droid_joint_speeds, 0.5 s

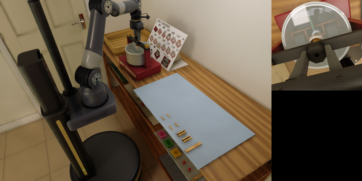R joints -32 38 62 0 80 -152, 508 280 264, 0 0 -100, 7 -100 0, 36. Torso joints 515. Base. Camera -44 -858 841, 31 70 -65, 89 -46 -7

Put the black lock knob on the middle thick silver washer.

[0.00, 0.00, 0.00, 0.00, 0.01, 1.84, 1.00, 0.000, 0.000, 0.000, 0.000]
